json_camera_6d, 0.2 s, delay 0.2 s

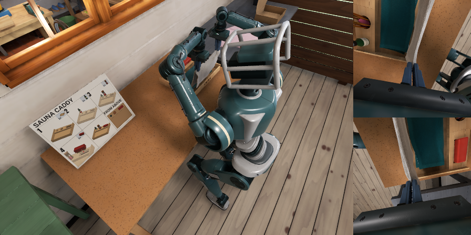R 261 -443 1194, 6 62 78, -80 -44 40, 4. L 121 -284 1086, 5 61 79, 81 44 -39, 5. Base. Camera 883, -5 -61 -79
{"right": {"position": [0.261, -0.443, 1.194], "rotation": [-0.591, 0.654, -0.472, -0.805, -0.436, 0.403], "gripper": 0.004}, "left": {"position": [0.121, -0.284, 1.086], "rotation": [0.591, -0.653, 0.474, 0.805, 0.444, -0.394], "gripper": 0.005}, "base": [0.000, 0.000, 0.000]}

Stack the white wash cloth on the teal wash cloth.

{"right": {"position": [0.256, -0.446, 1.197], "rotation": [-0.593, 0.655, -0.468, -0.803, -0.441, 0.402], "gripper": 0.000}, "left": {"position": [0.115, -0.287, 1.089], "rotation": [0.592, -0.650, 0.475, 0.804, 0.446, -0.393], "gripper": 0.000}, "base": [0.000, 0.000, 0.000]}
